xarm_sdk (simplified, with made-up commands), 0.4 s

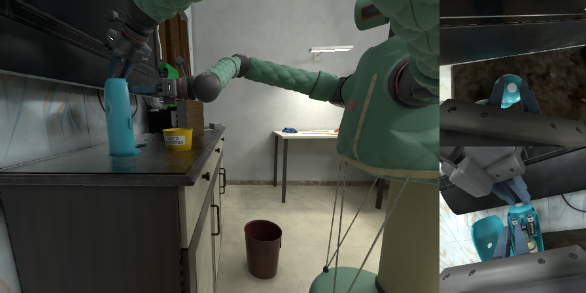R 900 203 1145, 99 17 -2, 17 -99 0, 10. L 964 191 1191, 63 -28 -72, -41 -91 0, 28. Base. Camera 598 786 1077, 9 -98 -17, -100 -9 -2
right.set_servo_cartesian([900.1, 203.3, 1145.4, -176.0, -88.6, 5.7])
right.set_gripper_position(77)
left.set_servo_cartesian([964.4, 191.1, 1191.3, -179.8, -43.7, -24.1])
left.set_gripper_position(220)
base.move(0.0, 0.0, 0.0)

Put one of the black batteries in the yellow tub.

right.set_servo_cartesian([904.2, 200.9, 1150.5, -166.0, -89.9, -4.4])
left.set_servo_cartesian([965.7, 191.4, 1175.7, -179.9, -42.2, -24.0])
base.move(0.0, 0.1, 0.0)
